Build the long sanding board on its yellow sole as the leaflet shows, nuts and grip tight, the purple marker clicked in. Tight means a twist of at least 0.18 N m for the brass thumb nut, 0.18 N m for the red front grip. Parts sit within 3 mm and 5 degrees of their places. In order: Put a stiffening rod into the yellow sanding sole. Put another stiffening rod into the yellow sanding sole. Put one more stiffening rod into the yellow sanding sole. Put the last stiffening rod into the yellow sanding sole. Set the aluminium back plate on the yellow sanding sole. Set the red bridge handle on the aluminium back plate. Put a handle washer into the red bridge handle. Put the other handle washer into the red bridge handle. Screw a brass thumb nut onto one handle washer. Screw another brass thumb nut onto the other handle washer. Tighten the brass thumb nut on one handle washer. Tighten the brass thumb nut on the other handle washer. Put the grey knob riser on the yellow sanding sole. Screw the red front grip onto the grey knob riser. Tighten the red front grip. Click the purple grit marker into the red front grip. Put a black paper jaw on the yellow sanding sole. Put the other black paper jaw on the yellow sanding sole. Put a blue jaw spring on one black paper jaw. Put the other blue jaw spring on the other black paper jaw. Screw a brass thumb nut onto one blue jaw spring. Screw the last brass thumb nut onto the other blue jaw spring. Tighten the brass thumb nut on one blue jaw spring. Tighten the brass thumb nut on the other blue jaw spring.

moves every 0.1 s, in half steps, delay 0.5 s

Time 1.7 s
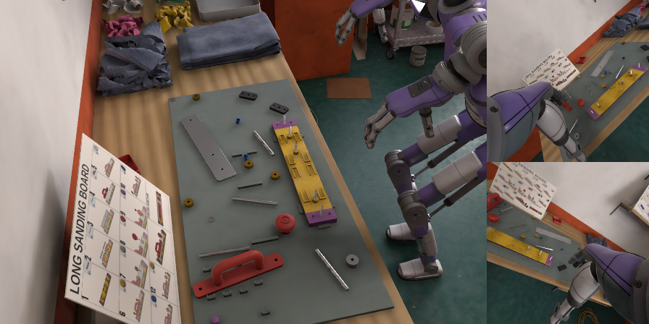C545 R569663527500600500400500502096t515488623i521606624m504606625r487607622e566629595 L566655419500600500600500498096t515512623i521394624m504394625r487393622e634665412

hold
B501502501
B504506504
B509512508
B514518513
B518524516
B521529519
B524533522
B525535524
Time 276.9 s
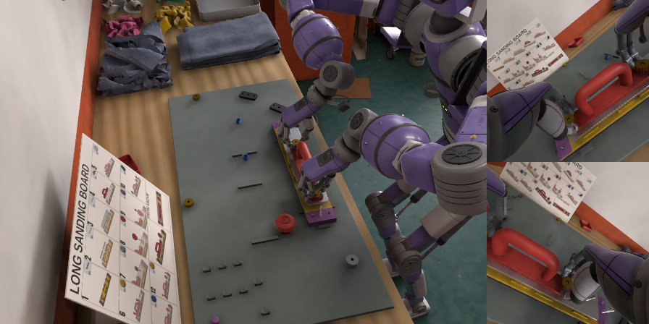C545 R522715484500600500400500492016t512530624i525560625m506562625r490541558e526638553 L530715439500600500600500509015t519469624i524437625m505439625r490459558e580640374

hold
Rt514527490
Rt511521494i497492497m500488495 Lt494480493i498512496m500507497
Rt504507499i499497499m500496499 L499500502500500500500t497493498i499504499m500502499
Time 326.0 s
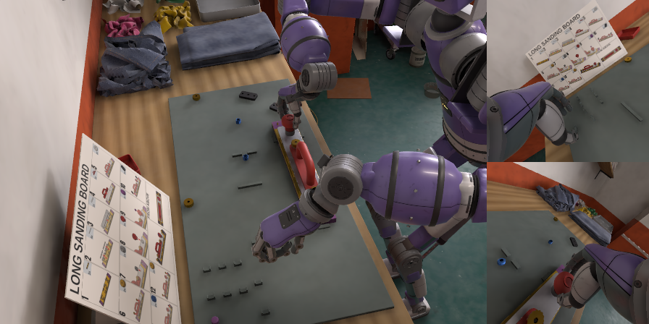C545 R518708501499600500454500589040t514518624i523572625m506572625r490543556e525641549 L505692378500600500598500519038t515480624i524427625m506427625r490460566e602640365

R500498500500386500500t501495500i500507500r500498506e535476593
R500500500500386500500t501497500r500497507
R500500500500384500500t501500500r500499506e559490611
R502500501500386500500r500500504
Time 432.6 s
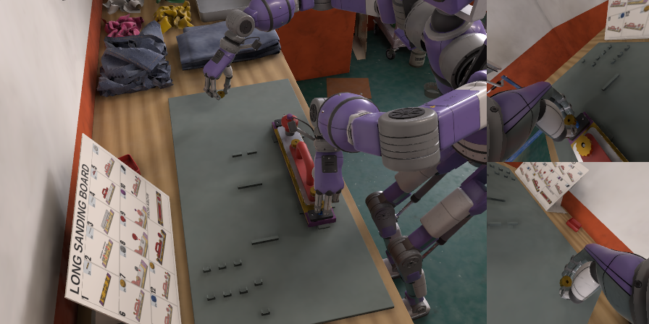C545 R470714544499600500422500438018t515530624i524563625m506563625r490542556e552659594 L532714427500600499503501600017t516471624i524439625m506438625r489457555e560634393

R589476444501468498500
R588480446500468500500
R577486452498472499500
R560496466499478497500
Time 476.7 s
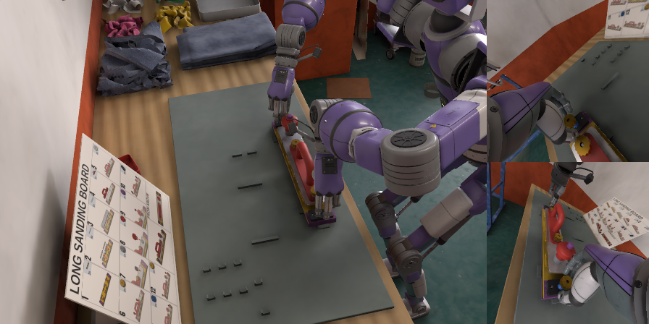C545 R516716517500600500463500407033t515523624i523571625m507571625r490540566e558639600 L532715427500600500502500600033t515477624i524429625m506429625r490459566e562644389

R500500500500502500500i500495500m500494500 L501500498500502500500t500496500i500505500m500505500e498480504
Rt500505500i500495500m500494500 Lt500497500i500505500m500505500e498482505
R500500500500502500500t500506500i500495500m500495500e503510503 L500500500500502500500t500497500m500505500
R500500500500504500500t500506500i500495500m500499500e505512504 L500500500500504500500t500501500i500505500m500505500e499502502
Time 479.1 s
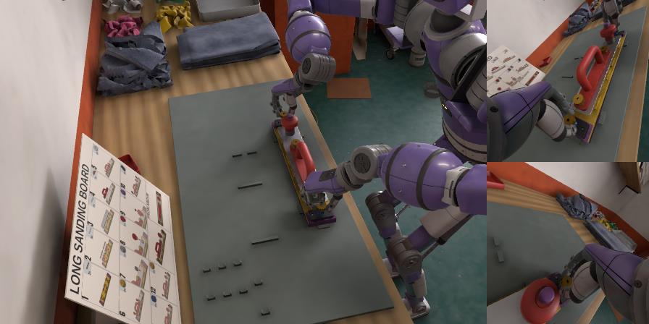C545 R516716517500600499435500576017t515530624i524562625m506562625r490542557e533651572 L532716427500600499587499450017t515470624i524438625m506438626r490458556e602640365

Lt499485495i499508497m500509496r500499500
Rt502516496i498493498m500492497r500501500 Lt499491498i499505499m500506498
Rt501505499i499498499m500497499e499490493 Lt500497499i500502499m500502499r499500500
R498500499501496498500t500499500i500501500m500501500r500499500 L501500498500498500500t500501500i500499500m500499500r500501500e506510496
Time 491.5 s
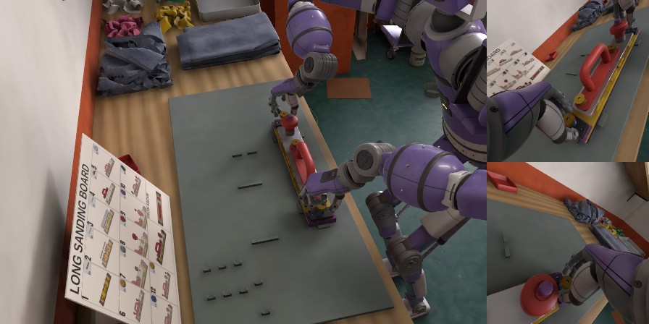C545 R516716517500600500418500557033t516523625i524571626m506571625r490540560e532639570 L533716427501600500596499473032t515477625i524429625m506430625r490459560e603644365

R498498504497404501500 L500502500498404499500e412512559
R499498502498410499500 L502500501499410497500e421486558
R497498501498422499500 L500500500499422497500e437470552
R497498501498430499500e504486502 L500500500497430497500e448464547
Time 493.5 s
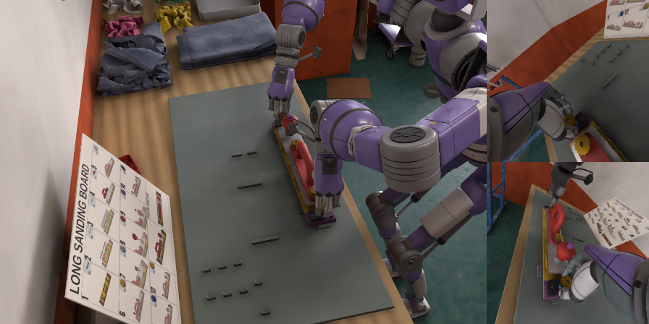C545 R516716517500600500463500407020t515529625i524563626m506565625r490540566e558641600 L532716427500600500504500600022t515472625i524434625m507435625r490460566e562643390

R501500498502572501500r500500497e505542504 L502500501500572500500t501484496i499506498m500509498r500500497
R500500500500588500500t504520493i498487496m499490496r500500497 L502500501500586500500t501481495i499509498m499509497
R498500499500600500500 L500500500500598500500t500481494i499510497m499510496r500500497
R498500499500608500500r500500497 L500500500502606501500t500480494r500500497
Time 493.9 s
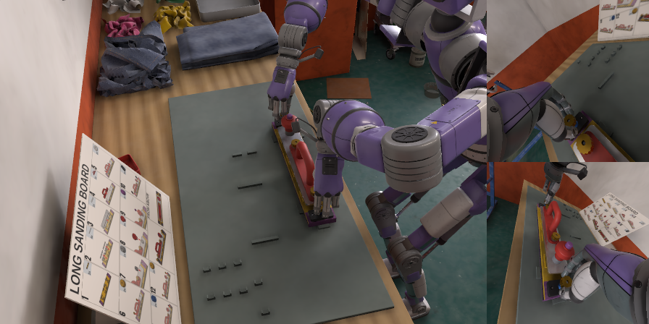C545 R516716517501600500453500412018t515530624i524562626m506564625r490540565e559644601 L532716427500600500514500599022t515474625i524437626m506436625r490460566e562642389

R498498499499598502500 L502500501502606501500m500510496e611516430
R500498500501558503500 L502500501500604500500r500500497
Rt507521493i497489496r500501498 L502500501500604500500r500500497e607526454
L502500501503598499500
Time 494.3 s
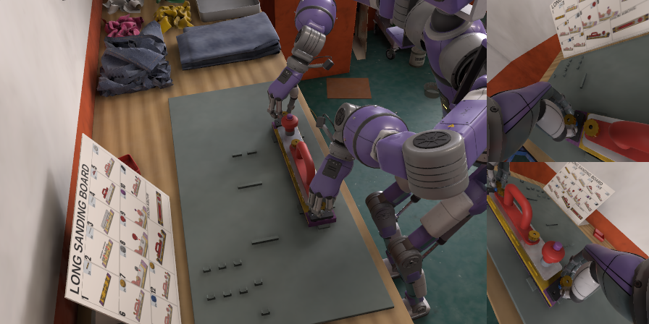C545 R516716517501600500413501450017t514531624i525562626m506564625r490540561e559650601 L532716427500600500565500576017t516470624i524438625m506438625r490460563e569639382

L503500499503590499500r500499497
Rr500501498 L502500501502580501500
L502500501502572501500
R500500500500502500500 L500500500503564499500t499482494i498510497m500511495r500499499
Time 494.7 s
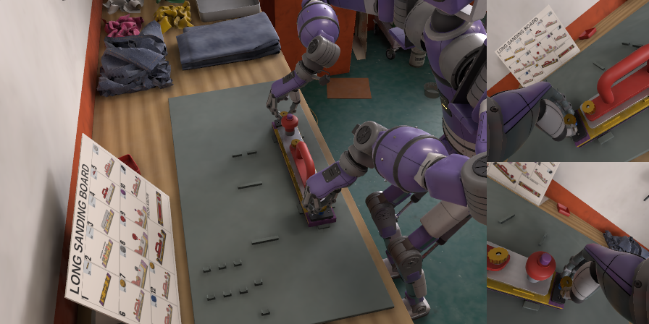C545 R516716517499600500400499503016t512530624i525560626m506563625r490540559e548655591 L532716427501600499600500510016t516470624i524438625m506438625r490460560e590641369

L500500500503550499500e490498502
Rt508521493i497488496r500501500 L500500500500526500500
hold
L502500501500502500500
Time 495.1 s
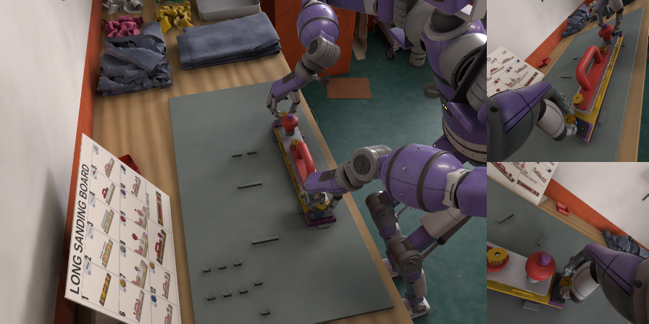C545 R516716517500600500400500503017t513530624i525561626m506563625r490542556e547655591 L532716427500600499586500449016t516469624i524438625m506438625r490459557e602642365

hold
hold
hold
R499498502500500500500t505512497i498493498m500495498 Lt499489497i499506498m500506497r500499500
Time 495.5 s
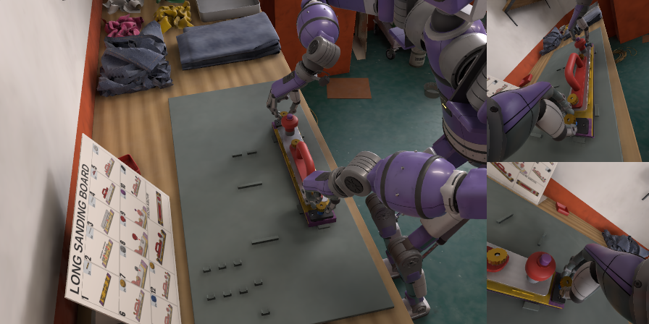C545 R516716517500600500400500504017t514530624i524561626m506563625r490543556e547655591 L532716427500600500568500427016t516470624i524438625m506438625r490458556e601640365

R499498502500498500500t500501500i500499500m500499500 L500500500500498500500t500499500i500501500m500501500r500499500e501506498
R500500500500492500500t500499500i500501500m500501500 L502500501500492500500t500501500i500499500m500499500r500501500e503510497
R500500500500484500500t500499500i500502500m500502500 L502500501498482499500t500501500i500498500m500498500r500501500
R502500501500466500500t501499500i500502500m500502500 L502500501498462499500t500502500i500498500m500498500
R502500501500448500500t501498500i500503500m500503500 L502500501500444500500t500502500i500497500m500498500
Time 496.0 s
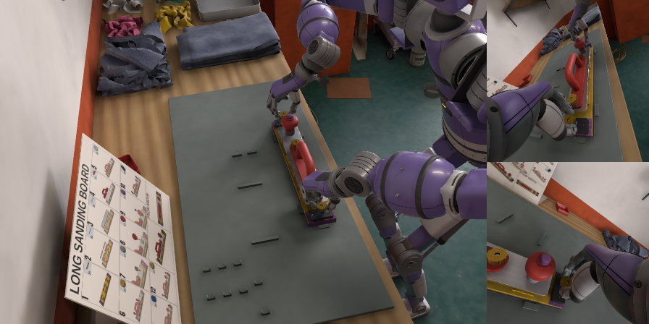C545 R516716517500600500400500503017t514530624i524561626m506563625r490543556e547655591 L532716427500600500568500426016t516470624i524438625m506438625r490458556e602640365

R501500503500436500500t501494499i500508499m500506500r500499503 L499500502500428500500t499506500i500494500m500493500r500501503e510544498
R499500502499424497500m500505500r500498506 L497500501500414500500t499505500m501492500r500501505e496564500
R500500500498426499500t500497500i499505500r500497507 L499500497500404500500t499503500m501494500r500502506
R498498499497456501500r500498506 L498498499501402503500m501499500r500501506
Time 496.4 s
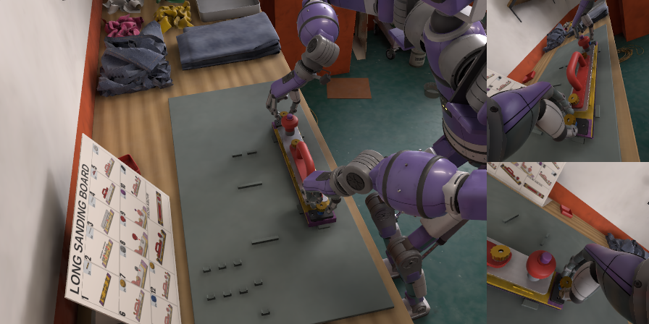C545 R516716517500600500400500495021t514528625i524563626m506565625r490543556e549655592 L532716427500600500574500433021t516472624i524436625m505436625r490458556e602642365

Rm501500500r500499504 L497500501499400502500r500500505
R500500500500498500500r500500503 L497500501497402501500e402522541
L499500502498412499500e407512545
L499500502498450499500r500500501
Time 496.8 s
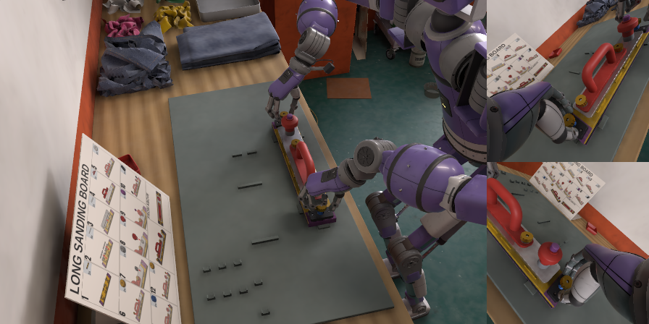C545 R516716517501600501414501448032t515523624i524570625m506570625r490541560e558652600 L533716427501600500598499482032t516477624i524430625m506429626r490459560e603649365

L500500500498482499500
hold
hold
Rt501504500i500495499m500497500 Lt500496500i500504500m500504500
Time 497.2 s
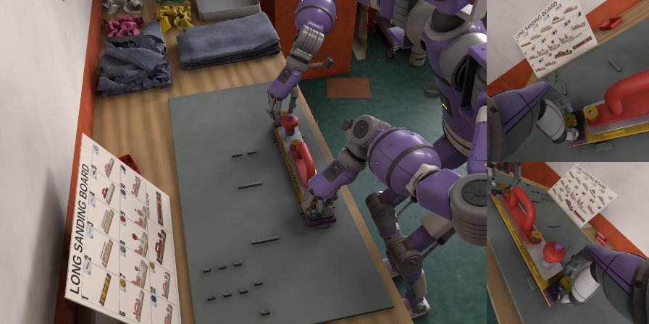C545 R516716517500600500422500438033t514523624i523571626m507571625r490540565e560651602 L532716427500600501587500550033t515477624i524430625m507429625r490460565e588655370

Rt501505500i500494499m500496500 Lt500495500i500505500m500505500
Rt500505500i500494500m500496500 L501500498500502500500t500495500i500505500m500505500
R500500500500502500500t500504500i500496500m500496500 Lt500495500i500505500m500506500
Rt500504500i500496500m500496500 L500500500500502500500t499495500i500505500m500505500
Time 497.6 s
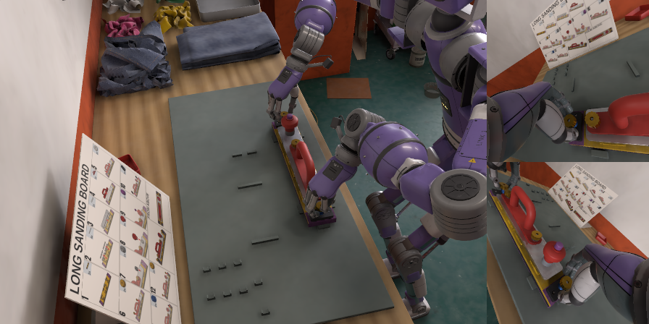C545 R516716517500600500422500438033t514523624i523571626m507571625r490540566e560651602 L532716427500600500578500562033t515477624i524430625m507429625r490460566e581656374

R500500500500504500500t500504500i500495500m500496500 L500500500500504500500t499500500i500505500m500506500
R500500500500510500500t500499500i500499500m500498500 L500502500500510500500t500495499i499502500m500503499
R501500498500518500500t501510497i499496498m499496498r500500499 L502502501500516500500t501484495i499506498m499507497r500500498
R500500500500528500500t502521492i498491496m499492496r500500497 L502500501500522500500t502473490i498511495m499511494r500500497
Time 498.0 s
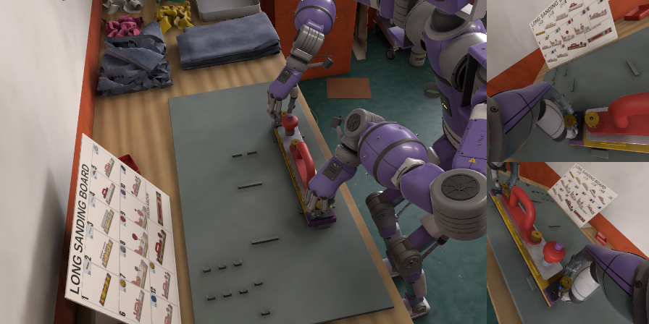C545 R516716517500600500422500438023t515528624i524565625m507567625r490540566e560651602 L532716427500600500579500562023t516473625i524434625m507434625r490460566e581656374

R500500500500538500500t504529488i498487495m499488494 L500500500500526500500t502471489i498514495m499513494
R500500500500538500500t504527490r500500497 L500500500500526500500i498515495m500514494r500500497e524488487
R498500499500534500500i498487496m500487495r500500497 L498500499500526500500r500500497
R497498501500530500500t507526490 L498500499500528500500t499476491i498513496m500512495
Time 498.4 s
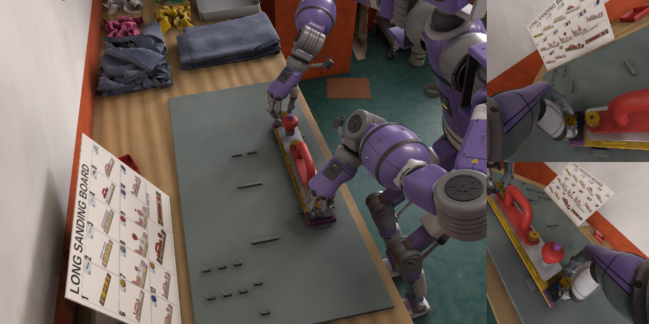C545 R516716517500600500418500442021t515528625i524563626m507564625r490540566e560651601 L532716427500600500582500558020t516472625i524437626m507437626r490460566e583656373

R499498502500530500500r500500497 L500500500500528500500t498479493i498510497m499510496r500500497
R500500500500530500500 L499500502500526500500t498478492m499509496
R500500500502530501500t509526490m498486494r500501497 L499500502500526500500t498476491i497512496m500510496r500499497
R499500502502530501500e472498479 L500500500500528500500t498473490i497514495m500511495
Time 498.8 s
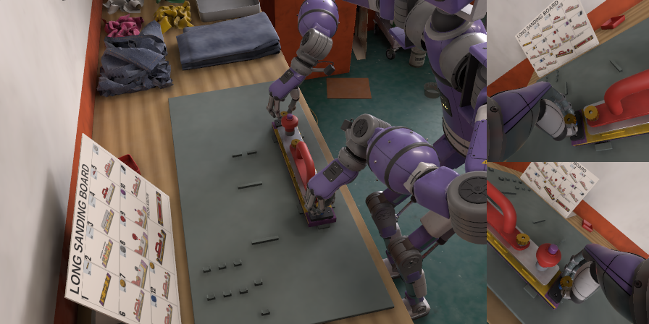C545 R516716517500600500407500464017t512531624i524562625m506564625r490540562e557653599 L532716427500600500591500542017t518470624i524438625m506438625r490460562e587654371

R499500502500530500500t511527490r500501498 L500500500502528501500t498472489m500512495r500499498
R499500502501528498500 L500500500502526501500r500499498
R497500501501528498500r500501499 L499500502500526500500t497473489
R497500501500530500500 L499500502500526500500
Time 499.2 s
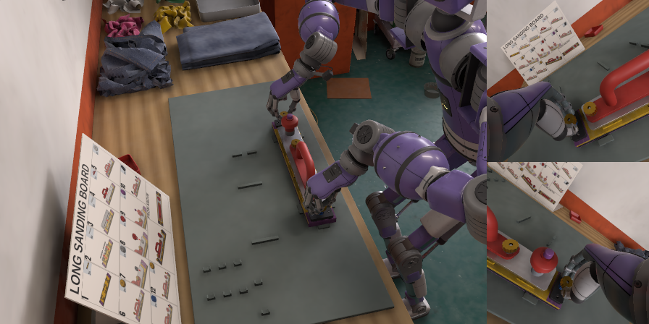C545 R516716517500600499401500485017t511531624i524561625m507564625r490540559e553654596 L532716427500600500597500524016t518470624i524438625m505439625r490460559e592653368

R499500502500530500500 L500500500500526500500
R499500502502530501500r500501499 L500500500500516500500
R499500502503528499500 L500500500500506500500
R499500502501518498500 Lt495473490r499499500
